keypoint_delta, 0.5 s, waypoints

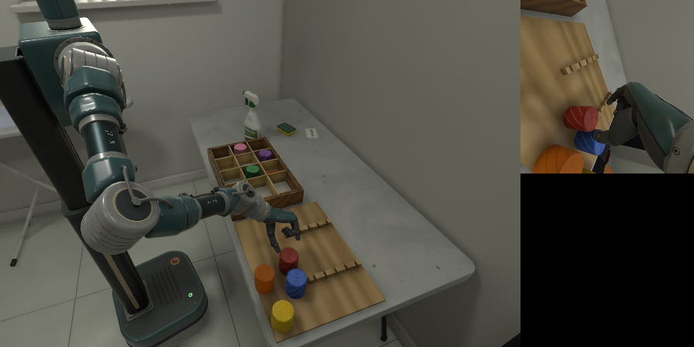R 79 691 527, 29 87 -40, 83 -2 56, 39, tips 15 10 125, 15 84 125, 6 43 74, -10 40 66, -21 39 59. Base. Camera 815, 0 63 78, 100 0 0

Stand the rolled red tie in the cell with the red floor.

R503516491502500502495500496t500498500i500502500m500500500r500500500l500500500 B500500500
